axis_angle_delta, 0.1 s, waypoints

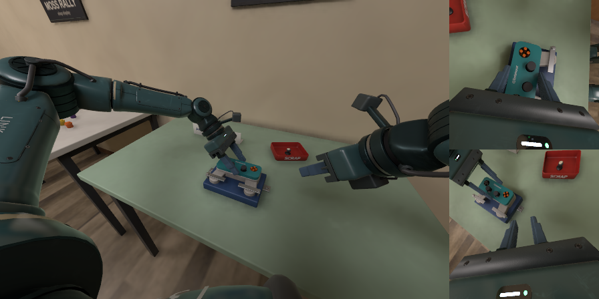R 405 -82 162, 48 40 -78, 61 -79 -2, 28. L 476 99 69, -7 -63 -77, -99 11 0, 56. Base. Head 18 35. Camera 110 27 391, 78 25 -58, 31 -95 0

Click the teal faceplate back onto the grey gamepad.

right position: 0.2 0.0 -0.2; rotation: 0.19 0.08 0.98 0.3; gripper: 2.8
left position: 0.1 0.0 -2.7; rotation: 0.98 -0.15 0.11 0.6; gripper: 4.7
base: 0.0 0.0 0.0
head: 0.0 -0.5
